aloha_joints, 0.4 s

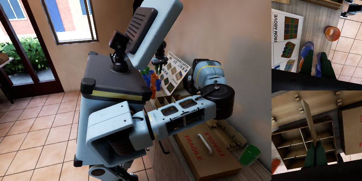R joints 122 5 -96 76 104 -88 -109, 500 29 195, 0 1 -100, -3 -100 -1, 2. L joints 124 72 -90 115 -79 101 -48, 405 371 217, 0 0 -100, -100 3 0, 18. Torso joints 468. Base. Camera 33 -536 689, 16 82 -56, 98 -21 -3
[2.166, 1.255, -1.579, 2.006, -1.384, 1.759, -0.831, 0.17, 2.133, 0.088, -1.678, 1.323, 1.822, -1.536, -1.894, 0.02, 0.468, 0.000, 0.000, 0.000]

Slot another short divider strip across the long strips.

[2.166, 1.255, -1.579, 2.006, -1.384, 1.759, -0.831, 0.17, 2.133, 0.098, -1.682, 1.363, 1.812, -1.525, -1.865, 0.00, 0.468, 0.000, 0.000, 0.000]
